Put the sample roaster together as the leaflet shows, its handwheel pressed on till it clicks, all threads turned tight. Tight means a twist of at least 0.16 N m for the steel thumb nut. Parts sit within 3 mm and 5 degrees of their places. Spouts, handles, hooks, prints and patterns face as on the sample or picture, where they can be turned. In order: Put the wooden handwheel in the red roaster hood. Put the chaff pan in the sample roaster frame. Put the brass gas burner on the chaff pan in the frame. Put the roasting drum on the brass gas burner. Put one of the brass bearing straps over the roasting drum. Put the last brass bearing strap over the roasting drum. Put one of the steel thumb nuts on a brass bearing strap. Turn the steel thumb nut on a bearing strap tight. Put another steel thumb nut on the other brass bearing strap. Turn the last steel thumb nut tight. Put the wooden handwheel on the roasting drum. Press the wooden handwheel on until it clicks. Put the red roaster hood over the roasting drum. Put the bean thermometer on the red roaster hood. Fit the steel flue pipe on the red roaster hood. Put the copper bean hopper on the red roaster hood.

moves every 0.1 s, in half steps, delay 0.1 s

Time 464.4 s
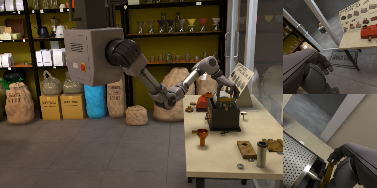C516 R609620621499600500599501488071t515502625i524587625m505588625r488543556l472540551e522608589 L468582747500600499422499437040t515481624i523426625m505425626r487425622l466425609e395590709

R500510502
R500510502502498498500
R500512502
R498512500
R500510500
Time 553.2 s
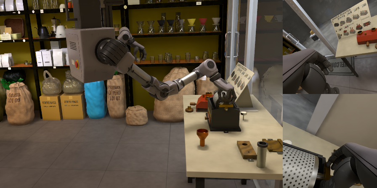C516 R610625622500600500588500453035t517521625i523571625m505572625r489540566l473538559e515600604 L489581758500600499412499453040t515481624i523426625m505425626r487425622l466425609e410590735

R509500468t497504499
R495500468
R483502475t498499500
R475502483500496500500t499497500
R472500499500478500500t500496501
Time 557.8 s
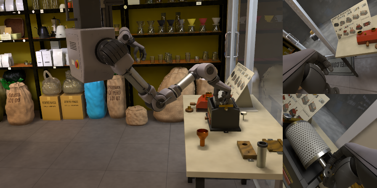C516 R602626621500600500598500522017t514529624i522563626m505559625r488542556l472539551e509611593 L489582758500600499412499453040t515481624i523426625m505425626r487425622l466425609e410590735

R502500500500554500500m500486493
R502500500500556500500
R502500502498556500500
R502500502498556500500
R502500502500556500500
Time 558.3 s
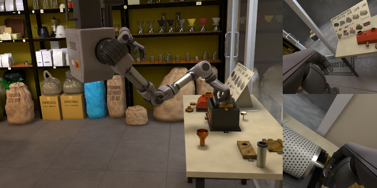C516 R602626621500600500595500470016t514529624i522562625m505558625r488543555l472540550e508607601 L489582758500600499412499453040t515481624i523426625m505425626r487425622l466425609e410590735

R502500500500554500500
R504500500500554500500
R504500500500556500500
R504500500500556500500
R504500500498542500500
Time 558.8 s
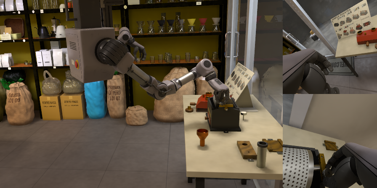C516 R602626621500600500567500426016t514529624i522562625m505558625r488543555l472540550e513599608 L489582758500600499412499453040t515481624i523426625m505425626r487425622l466425609e410590735

R504500500498522500500
R504500500500506500500
Rt508534486m500487494
hold
R504500500500510500500
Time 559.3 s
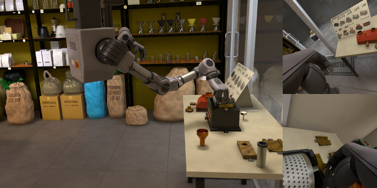C516 R602626621500600499551499414016t514529624i522562625m505558625r488543555l472540550e516594609 L489582758500600499412499453040t515481624i523426625m505425626r487425622l466425609e410590735

R504500500500528500500
R506500500500540500500
R506500500500542500500
R506500500502544502500
R506500500502544502500
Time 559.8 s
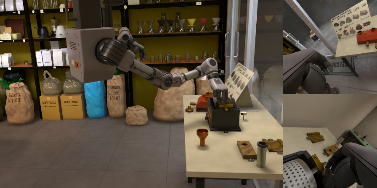C516 R602626621500600499528499404016t514529624i522562625m505559625r488543555l472540550e521586612 L489582758500600499412499453040t515481624i523426625m505425626r487425622l466425609e410590735

R506500500500534500500
R504498500500518500500
hold
hold
R502498500500500500500
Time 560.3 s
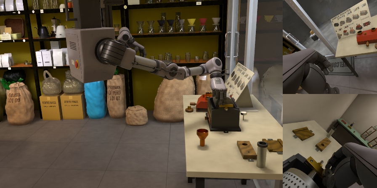C516 R602626622499600499504499400016t514529624i522562625m505559625r488543555l472540550e527575613 L489582758500600499412499453040t515481624i523426625m505425626r487425622l466425609e410590735

hold
hold
Rt507533486i498481493
R502500500500500500500
hold
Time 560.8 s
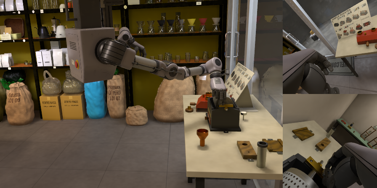C516 R601626622499600499504499400016t515529624i522563625m505559625r488543555l472540550e527575613 L489582758500600499412499453040t515481624i523426625m505425626r487425622l466425609e410590735

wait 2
Rt504531487m500489494
Rt502516495i499491497m500494497
Rt500499500i500500501m500499500
Ri500501500m500501500
hold
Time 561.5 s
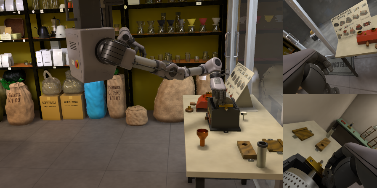C516 R601626622500600498503498400018t516528624i522564626m505559625r488543555l472540550e527575613 L489582758500600499412499453040t515481624i523426625m505425626r487425622l466425609e410590735

Rt501500499i500501499m500500499
Rt501499500i500501500m500501500
Rt501496500i500505500m500505500r500499501l500500501
Rt500493500i501507500m500512500r500499505l500499504
R500500500t499495500m500512499r500499505l500499505
Rt498498500i500503500m500506500r500499505l500499504
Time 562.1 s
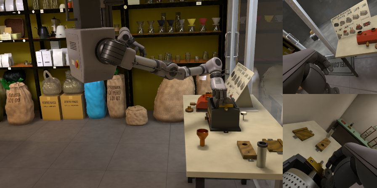C516 R602626622500600499504499400029t517523624i522569626m505566625r488542557l472540552e527575613 L489582758500600499412499453040t515481624i523426625m505425626r487425622l466425609e410590735

Rt499501500r500499505l500499504
Rr500499505l500499504
Ri500499500m500499500r500499504l500499503
Rl500499502
hold
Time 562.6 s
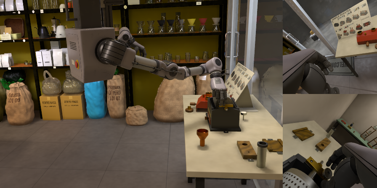C516 R602626622499600499504499400035t516522624i523572626m505572625r489540565l473538559e527575613 L489582758500600499412499453040t515481624i523426625m505425626r487425622l466425609e410590735

hold
R518498489502496500500
R533496481504490500500
R535496477502472500500
R525500477502452500500
R515504475500442500500
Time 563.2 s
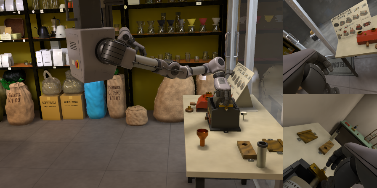C516 R607625619499600500514500401035t516522624i523571626m505572625r489540566l473537559e529575611 L489582758500600499412500453040t515481624i523426625m505425626r487425622l466425609e410590735

R511500478500438498500
R505500484500436498500t499501500
R496502490500436498500t498501500
R488502498500434500500
R484502507500436500500t498498500
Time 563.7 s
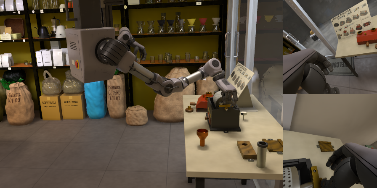C516 R610625614500600501566500425032t516524624i523571626m505572625r489540566l473537559e519597603 L489582758500600499412499453040t515481624i523426625m505425626r487425622l466425609e410590735

R485502517500436500500
R483502525500436500500t499495501
R477504535502434500500t500493501
R473504541502434500500
R481502535502426500500t504495501
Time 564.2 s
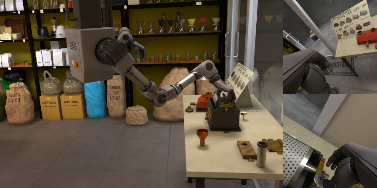C516 R605625617500600500597500477033t511524624i523571626m505572625r489540566l473537559e510607598 L489582758500600499412499453040t515481624i523426625m505425626r487425622l466425609e410590735

R494500514500416500500t503499500
R502500498500410500500t501501500
R502500498502412500500t500503500
R500498500502438500500
R500498500
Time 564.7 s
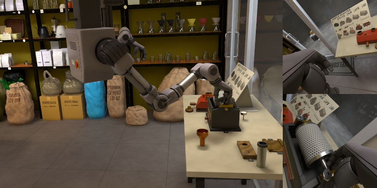C516 R603626622500600500586500552036t515521625i523571626m505572625r489540566l473537559e513610587 L489582758500600499412499453040t515481624i523426625m505425626r487425622l466425609e410590735

R500500500502496502500
hold
hold
Rt500502500i500497500m500499500
Rt500506500i499494500m500495500
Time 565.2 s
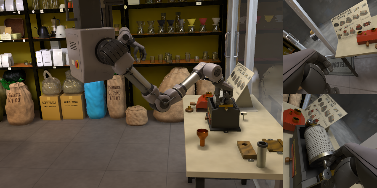C516 R603626622500600501579500561034t515522625i523571626m505572625r489540566l473537559e514610584 L489582758500600499412499453040t515481624i523426625m505425626r487425622l466425609e410590735

Ri499493500
Rt500503500i499493500m500495500
Rt500500499i499493500m500495500
Ri499493499m500495500
Ri500498499m500495500
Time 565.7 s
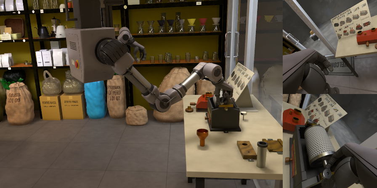C516 R603626622500600501579500561024t515525625i522563626m505565625r489540566l473537559e514610584 L489582758500600499412499453040t515481624i523426625m505425626r487425622l466425609e410590735

Rm500495500
Rm500495500
Rm500495500
Rt500504499i500498499m500498499
Rt501517496i499491497m500493496r500500498l500500498
Rt502526493i499487496m500489494r500500497
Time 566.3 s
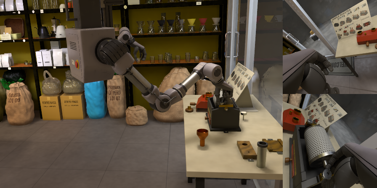C516 R603626622500600501579500561020t515525624i522562625m505558626r489540566l473537559e515610584 L489582758500600499412499453040t515481624i523426625m505425626r487425622l466425609e410590735

Rt502524493l500500497
Rt503524493i499486496m500489495r500500497
R500500502t503524492i499486495r500500497l500500498
Rt503525492l500500498
Rt504526491i499486494r500500497l500500498
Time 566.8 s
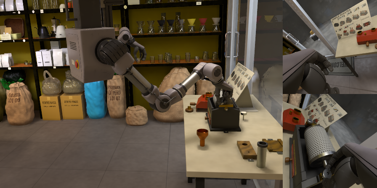C516 R603626622500600501579500561017t514527624i522561625m505557625r489540561l473537555e514610584 L489582758500600499412499453040t515481624i523426625m505425626r487425622l466425609e410590735

Rm500489495l500500498
Rt504527490i499485494m500489494r500501497l500501498
Rt504528490m500488494l500501498
R500500500500508500500r500501498l500501498
R500500500500530500500t505531488i499483494m500487493r500501499
R500500500498548500500t505533487i499482493m500486493r500501499l500501499
R500500500498554500500r500502499
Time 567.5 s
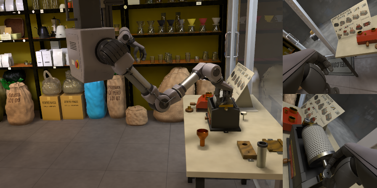C516 R603626622500600501585500552016t514527624i522561625m505557625r488541557l473539552e513610586 L489582758500600499412499453040t515481624i523426625m505425626r487425622l466425609e410590735

R500500500500556500500t506532487l500501499
R500500500500556498500
R500500500498556498500
R500500500498556500500t509532487l500501500
R502500500500556500500
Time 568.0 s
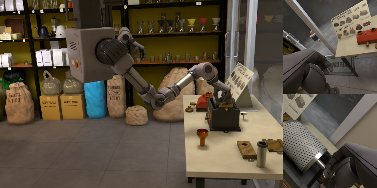C516 R603626622500600501600500504016t511528624i522560625m505557625r488543556l472540551e508610596 L489582758500600499412499453040t515481624i523426625m505425626r487425622l466425609e410590735

R500500498500558500500
R500500500498556500500t511533486
R500500500498558500500
R500500500500550500500
R502500500500538500500
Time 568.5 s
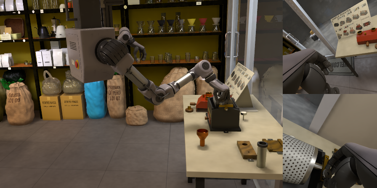C516 R602626621500600500589500454016t512528624i522560625m505556625r488543556l472540551e509605604 L489582758500600499412499453040t515481624i523426625m505425626r487425622l466425609e410590735

R502500502500524500500
R502498502500520500500
R502498502500520500500t510533487m500487493
R502500502500518500500
R502500502500524500500
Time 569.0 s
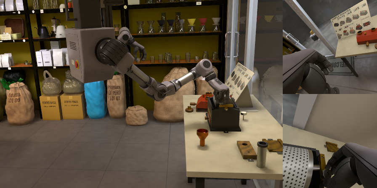C516 R602626621501600500574500433016t513527624i522560625m505556625r488543556l472540551e512601607 L489582758500600499412499453040t515481624i523426625m505425626r487425622l466425609e410590735

R502500500500540500500
R502500500500542500500
R504498502500526500500
Rt511534486
hold
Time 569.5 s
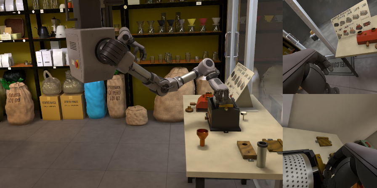C516 R602626621501600500553499415016t512527624i522560625m505557625r488543556l472540551e516595609 L489582758500600499412499453040t515481624i523426625m505425626r487425622l466425609e410590735

hold
R504498500t508521494i499489496m500492496
R504496500t501504499i500498499m500498499
Rt500499500i500501500m500501500
R502494500
Rt501500500i500501500
Rt501500500i500501500m500501500
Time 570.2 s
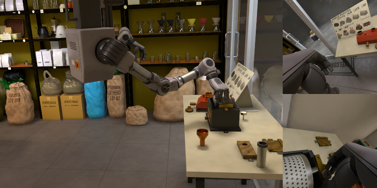C516 R602625621501600500552499415021t511525624i522562625m505559625r488543556l472540551e516595609 L489582758500600499412499453040t515481624i523426625m505425626r487425622l466425609e410590735

Rt501497500i500504500m500504500
Rt503495500i501507500m500512499r500498504l500498503
Rt504494500i501508500m500512499r500499505l500499504
Rt502498500m500508500r500499505l500499504
Rt501502500r500499506l500499505
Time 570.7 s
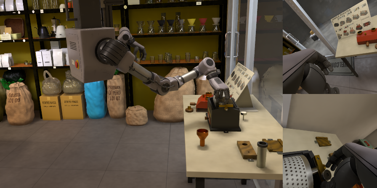C516 R602625621501600500552499415036t515519624i522569625m505570625r488542560l473539554e516595609 L489582758500600499412499453040t515481624i523426625m505425626r487425622l466425609e410590735

Ri500501500
Rr500499504l500499504
Rr500499502
hold
hold
R502504504500460502500
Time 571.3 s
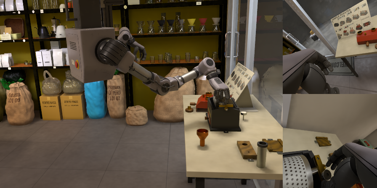C516 R602625621501600500552499415034t515522624i523571625m505571625r489540566l473538560e516595609 L489582758500600499412499453040t515481624i523426625m505425626r487425622l466425609e410590735

R502506506500428502500
R498506502500448500500
hold
hold
R500500500
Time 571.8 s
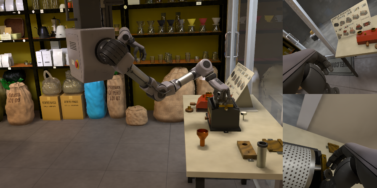C516 R603626622500600500578500438034t515522624i523571625m505571625r489540566l473538560e511601606 L489582758500600499412499453040t515481624i523426625m505425626r487425622l466425609e410590735

Rt500501500i500498500m500498500
Rt500505500i500495500m500495500
hold
Rt500504500i500495500m500495500
Rt500499500i500495500m500495500
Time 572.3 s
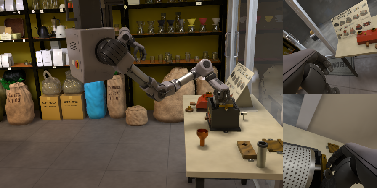C516 R602626622500600500578500438027t515525624i522567625m505567625r489540566l473538560e511602606 L489582758500600499412499453040t515481624i523426625m505425626r487425622l466425609e410590735

Ri500495500m500495500
Ri500495500m500495500
Ri500495500m500495500
Ri500499500m500495500
Rt501507499i500496499m500497499
Rt502520495i499490496m500492495r500500498l500500498
Rt503530490i499485494m500487493r500500497
Rt502523493i499488495m500489494l500500497
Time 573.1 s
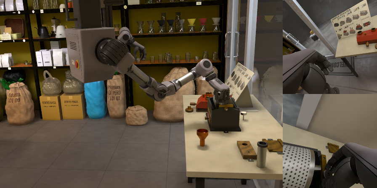C516 R603626622500600500578500438019t515526624i522560626m505560625r489540565l473538559e511602606 L489582758500600499412499453040t515481624i523426625m505425626r487425622l466425609e410590735

Rt503523492i499487495r500500497
Rt503521493i499488496r500500497l500500498
Rm500490495l500500498
Rr500500497l500500498
R500500500500504500500t503525492i499486495m500488495l500500498
R500500500500522500500t503521493i499488495m500489495r500501497l500501498
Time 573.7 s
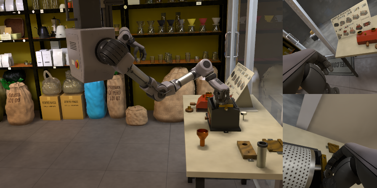C516 R603626622500600500578500438018t515527624i522560625m505560625r489540560l473538555e511602606 L489582758500600499412499453040t515481624i523426625m505425626r487425622l466425609e410590735

R500500500500540500500t503523493i499487495l500501498
R500500500500550500500t504526491i499486495m500487494l500501498
R498500500500554500500t506530489i499485494m500485492r500501499l500501498
R496500498500552502500t507531488m500483491
R496500498500552502500i499485494r500501499l500501499
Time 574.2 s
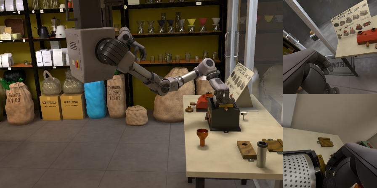C516 R603626622501600500552500414017t512527624i521559625m505561625r488541557l472539552e517594609 L489582758500600499412499453040t515481624i523426625m505425626r487425622l466425609e410590735

R498500500500552502500r500501499
R498500500500550500500
R496500500500532500500t511530488m500483492
hold
Rt513531488
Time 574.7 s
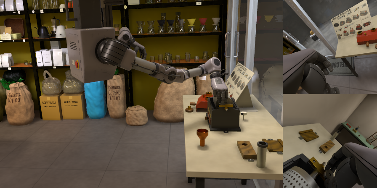C516 R603626621501600500512500401016t509528623i521558625m505561625r488543556l472540551e525580612 L489582758500600499412500453040t515481624i523426625m505425626r487425622l466425609e410590735

hold
Rt511524492i499489496m500487494
R498498500t503508498i500496498m500495498
Rt499500500i500501500m500501500
R496496500t499500500
